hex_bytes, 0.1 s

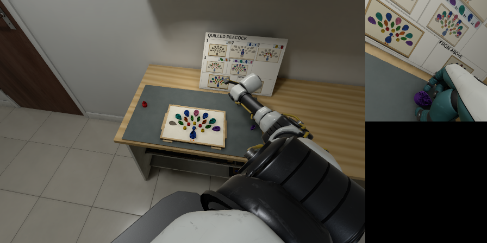R 315 672 664, 0 100 0, 34 0 94, 21, tips 15 21 124, 15 72 125, 7 44 74, -10 40 66, -21 39 59. Base. Head -40 52. Camera 700, 1 80 60, 100 -1 0

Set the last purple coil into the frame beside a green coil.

802801808800800800D8E7FF8218008017DF800800800800800800800800800800800800800800800
